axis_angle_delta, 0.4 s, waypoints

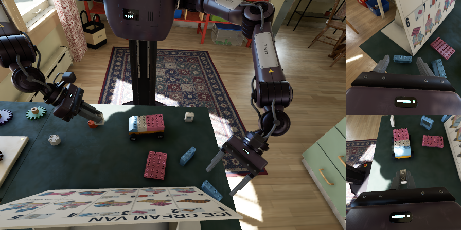R 511 -123 86, -5 70 -71, 100 8 0, 15. L 732 260 77, 42 -57 -71, -81 -59 1, 76. Base. Camera 942 61 553, -69 12 -72, 6 99 10

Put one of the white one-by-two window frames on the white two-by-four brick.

right position: -2.5 11.7 2.5; rotation: 0.25 0.15 0.96 1.1; gripper: 0.0
left position: 0.0 0.0 0.0
base: 0.0 0.0 0.0
